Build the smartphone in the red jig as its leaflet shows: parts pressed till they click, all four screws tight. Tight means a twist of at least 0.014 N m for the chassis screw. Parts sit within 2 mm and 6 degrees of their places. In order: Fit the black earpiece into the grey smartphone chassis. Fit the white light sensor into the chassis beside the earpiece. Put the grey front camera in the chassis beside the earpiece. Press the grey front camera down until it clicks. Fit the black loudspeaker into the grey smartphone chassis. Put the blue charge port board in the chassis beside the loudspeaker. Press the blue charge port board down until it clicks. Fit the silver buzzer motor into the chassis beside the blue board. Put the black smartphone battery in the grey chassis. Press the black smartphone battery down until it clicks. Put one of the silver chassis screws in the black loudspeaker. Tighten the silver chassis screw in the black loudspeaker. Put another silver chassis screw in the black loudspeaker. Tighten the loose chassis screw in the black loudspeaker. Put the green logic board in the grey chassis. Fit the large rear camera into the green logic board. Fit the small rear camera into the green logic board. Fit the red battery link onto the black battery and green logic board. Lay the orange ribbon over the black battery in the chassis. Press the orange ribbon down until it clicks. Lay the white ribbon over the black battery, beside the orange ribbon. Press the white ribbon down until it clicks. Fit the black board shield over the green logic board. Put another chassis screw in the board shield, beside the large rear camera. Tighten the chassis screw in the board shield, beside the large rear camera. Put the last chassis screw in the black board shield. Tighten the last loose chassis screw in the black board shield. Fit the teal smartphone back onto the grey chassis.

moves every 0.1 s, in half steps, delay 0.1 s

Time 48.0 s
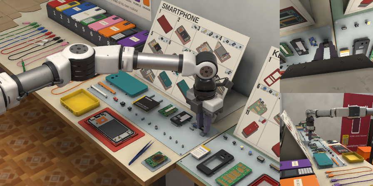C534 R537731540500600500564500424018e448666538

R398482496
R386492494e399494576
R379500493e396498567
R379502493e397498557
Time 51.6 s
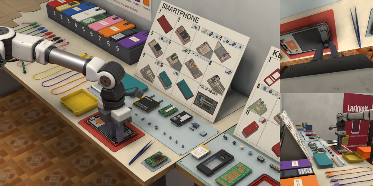C534 R469735537500600500564500423022e385663567

R500482500
R500474500
R500480500
R500492500
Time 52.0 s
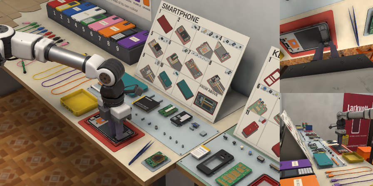C534 R469732537500600500564500423022e385661567

hold
R500500500
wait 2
R509494502500500500495
R520488505
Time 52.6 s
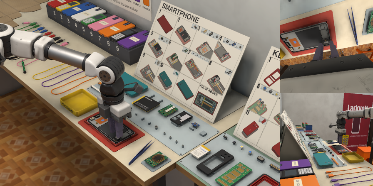C534 R470731537500600500564500423022e385661567

R547490510500498500500
R573496515500496500500
R594500518500494500500
R603500521500494500500
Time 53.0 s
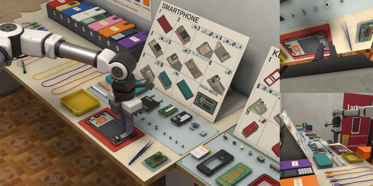C534 R480729539499600500565500424017e393660566

R606500523500494500500
R606500523501494499500
R606500523501494499500
R606500523501494499500
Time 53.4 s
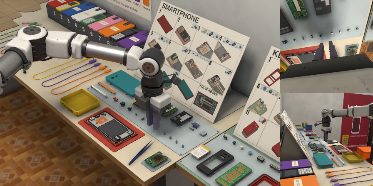C534 R501729543499600499568500427017e411662562

R606500523501494499500
R604500522501494499500
R600500521501494499500
R589500518501494499500
